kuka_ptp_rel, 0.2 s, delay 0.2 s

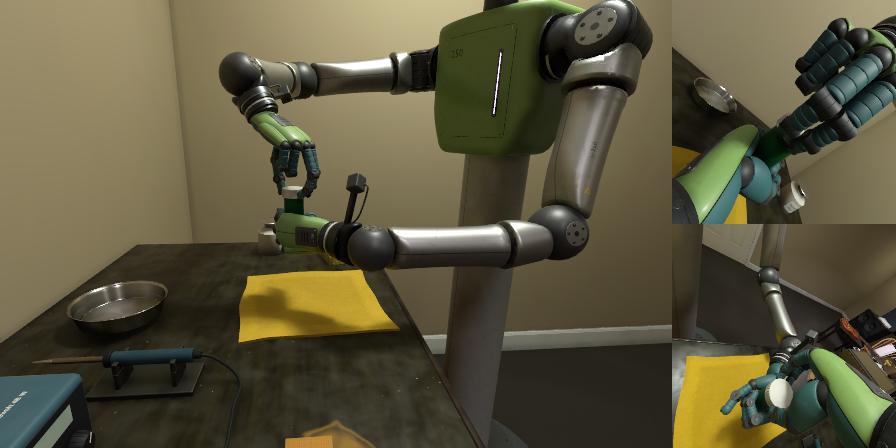R joints 84 22 -90 71 120 -74 -74, 549 -14 222, 1 -1 -100, -46 89 -1, 34, tips 15 20 124, 24 69 125, 6 69 125, -10 43 56, -22 42 51. L joints 19 7 -25 76 104 -49 2, 531 -74 163, -30 -95 1, -95 30 0, 0, tips -6 -40 117, 19 -33 75, 5 -33 74, -8 -29 69, -21 -37 54. Camera 820 576 334, -50 -82 -26, -85 52 1

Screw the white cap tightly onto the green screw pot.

R: PTP_REL {A1 3.88, A2 3.11, A3 -5.78, A4 9.06, A5 -13.76, A6 11.11, A7 30.73}
R: GRIP(19.2)
L: GRIP(0.2)
